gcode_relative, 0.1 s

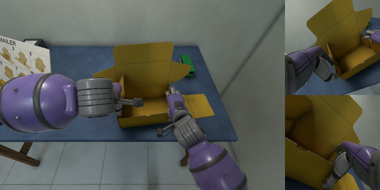R 474 -116 69, 44 1 -90, 90 3 44, 96, tips 14 -13 122, 21 109 122, 4 118 119, -12 108 121. L 406 82 170, 0 -3 -100, -99 -11 0, 19, tips 15 -23 124, 15 -70 126, 6 -44 74, -10 -40 66. Base. Head 0 52. Camera 136 0 583, 62 0 -79, 0 -100 0

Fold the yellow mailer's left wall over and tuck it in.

T2 G91 G1 X-1.0 Y-12.1 Z-3.8 A0.2 B-0.1 C0.0 S18.4
